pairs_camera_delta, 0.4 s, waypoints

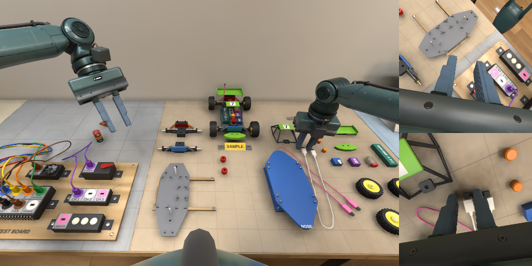R 347 42 652, 0 73 68, 98 12 -14, 23. L -190 -21 463, 40 90 16, -79 42 -44, 26. Base. Head 0 43. Camera 1294, 0 -73 -68

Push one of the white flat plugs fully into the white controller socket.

R: position x=+0 y=+3 z=+3 rotation rx=+0.1 ry=+0.0 rz=-0.1 | L: position x=+0 y=+0 z=+0 | base forward=+0 left=+0 turn_left=+0.0 | head pan=-0.2 tilt=-0.1
